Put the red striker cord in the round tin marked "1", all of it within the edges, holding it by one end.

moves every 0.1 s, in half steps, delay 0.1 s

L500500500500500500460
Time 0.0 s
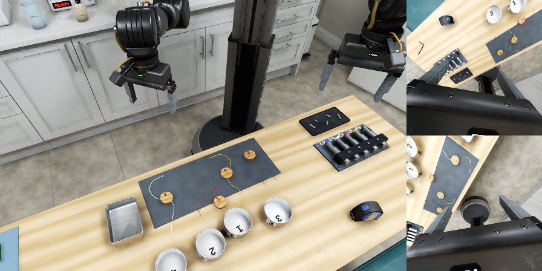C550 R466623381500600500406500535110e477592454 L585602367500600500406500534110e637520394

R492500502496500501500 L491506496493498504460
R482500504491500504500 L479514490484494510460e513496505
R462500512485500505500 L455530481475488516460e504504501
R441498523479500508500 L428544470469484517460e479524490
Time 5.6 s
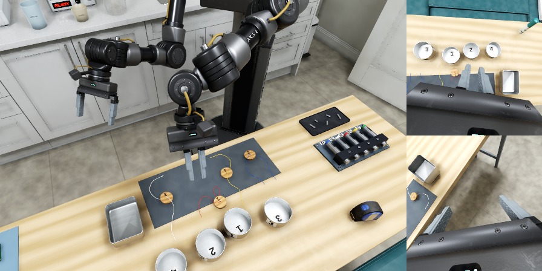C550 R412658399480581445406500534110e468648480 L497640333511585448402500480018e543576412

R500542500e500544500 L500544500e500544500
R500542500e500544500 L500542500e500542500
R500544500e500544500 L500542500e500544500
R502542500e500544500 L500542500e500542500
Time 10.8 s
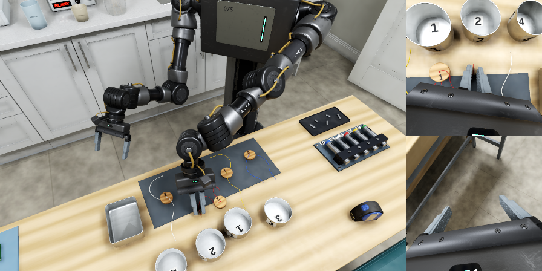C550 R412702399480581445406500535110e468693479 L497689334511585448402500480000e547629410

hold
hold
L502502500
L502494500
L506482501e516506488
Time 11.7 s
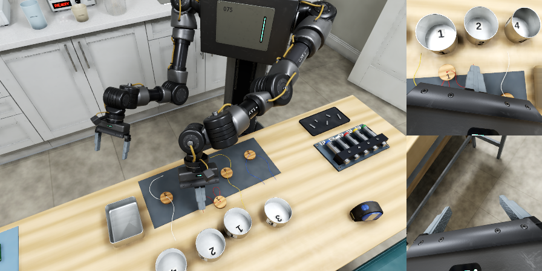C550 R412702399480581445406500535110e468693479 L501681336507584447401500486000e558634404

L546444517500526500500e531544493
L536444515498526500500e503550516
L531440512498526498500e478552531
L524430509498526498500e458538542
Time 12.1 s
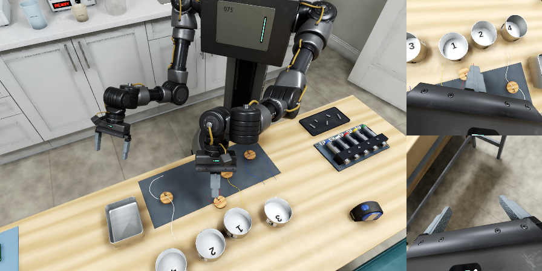C550 R412702399480581445406500535110e468693479 L510669339496584445400499506000e560644405

L518434508500522498500e454518536
L509442506500520498500e464500524
L502454502500516498500e478492513
L500468502500510498500e487494507
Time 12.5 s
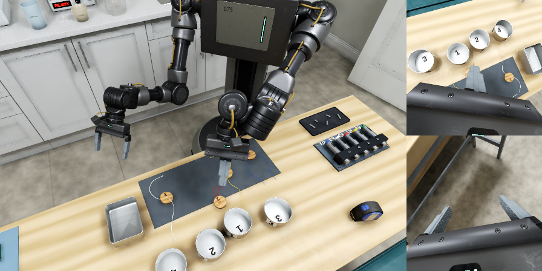C550 R412702399480581445406500535110e468693479 L513656340487583446402499522000e553646411

L498484502
hold
L500500500
hold
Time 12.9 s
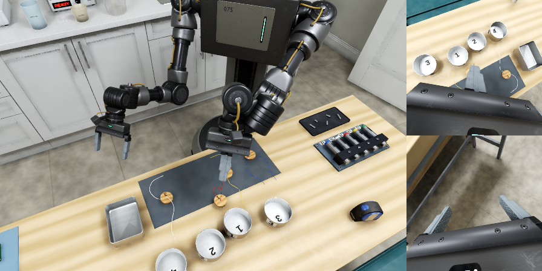C550 R412702399480581445406500535110e468693479 L513653340486583446403500525000e552645411

hold
hold
hold
hold
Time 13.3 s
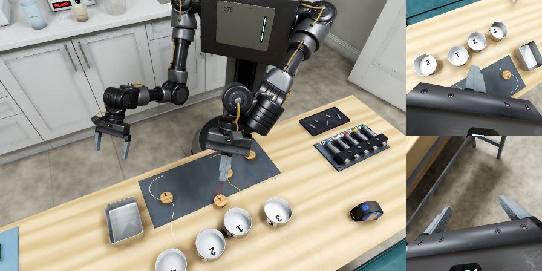C550 R412702399480581445406500535110e468693479 L513653340486583446403500524000e553645411

hold
hold
hold
hold
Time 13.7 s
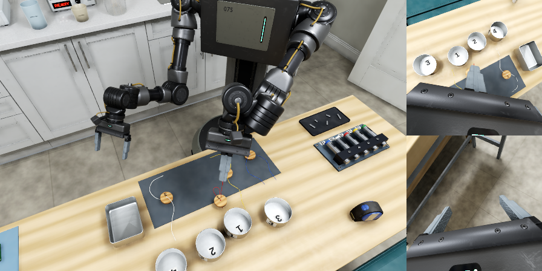C550 R412702399480581445406500535110e468693479 L513653340486583446403500524000e553645411

hold
hold
hold
hold
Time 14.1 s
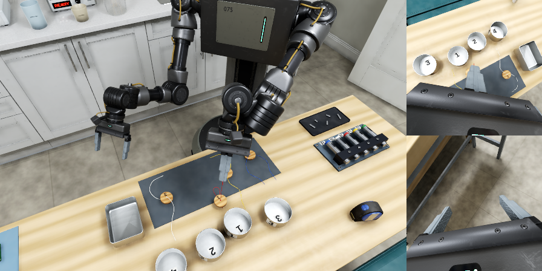C550 R412702399480581445406500535110e468693479 L513653340486583446403500524000e553645411

L500476500
L502450500498502500500e493488497
L502418498e499482494
L505400495e506472482
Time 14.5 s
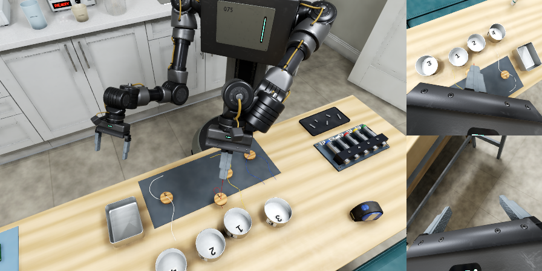C550 R412702399480581445406500535110e468693479 L513646340486583446403500525000e552643411

L506386489500502500500e511454475
L507392486e515444472
L511400483e515436472
L514414481498502500500
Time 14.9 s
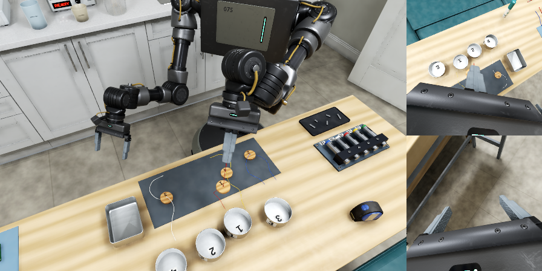C550 R412702399480581445406500535110e468693479 L514624338486583447403500526000e554631405

L516430478
L515446476
L515466474
L515478474500502500500
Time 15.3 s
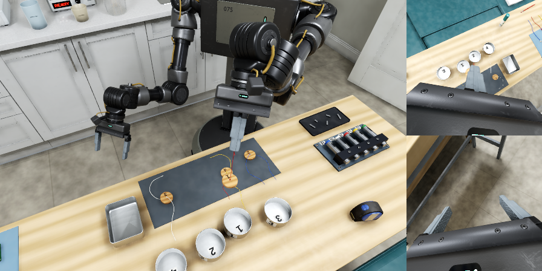C550 R412702399480581445406500535110e468693479 L517610333485583446404500527000e557620402

L517488474
L515496476
L515500476498502502500
L515500476
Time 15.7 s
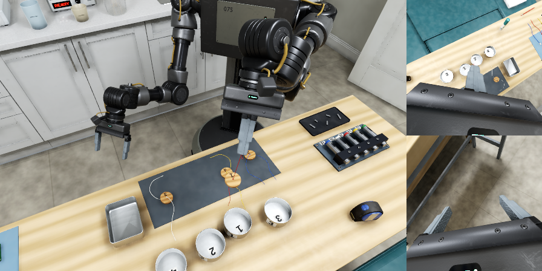C550 R412702399480581445406500535110e468693479 L520609328485583447404500528000e560617400

L514500479500502500500
L510500481
L509498486
L508498488
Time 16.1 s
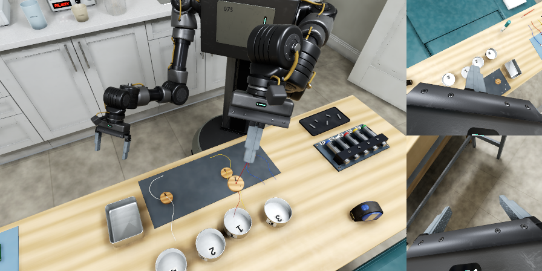C550 R412702399480581445406500535110e468693479 L523609323484583447404500529000e563614398

L505500493
L503500495
hold
hold
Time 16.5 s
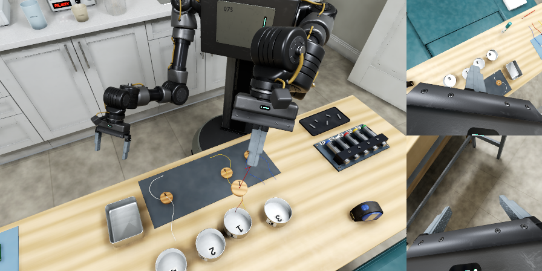C550 R412702399480581445406500535110e468693479 L524608322484583447404500529000e564614398

hold
hold
hold
hold
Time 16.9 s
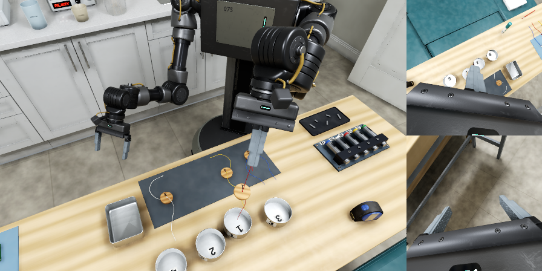C550 R412702399480581445406500535110e468693479 L524608322484583447404500529000e564614398

hold
hold
hold
hold
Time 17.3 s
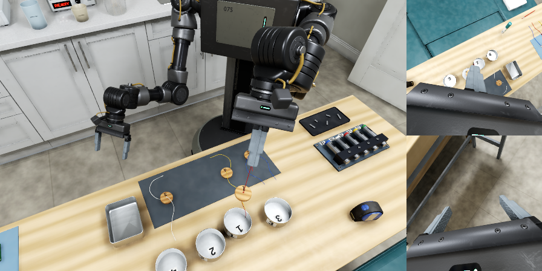C550 R412702399480581445406500535110e468693479 L524608322484583447404500529000e564614398

hold
hold
hold
hold
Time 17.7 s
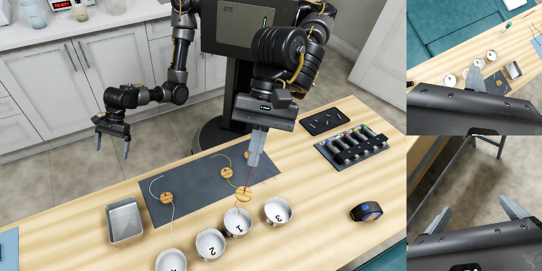C550 R412702399480581445406500535110e468693479 L524608322484583447404500529000e564614398

hold
hold
hold
hold
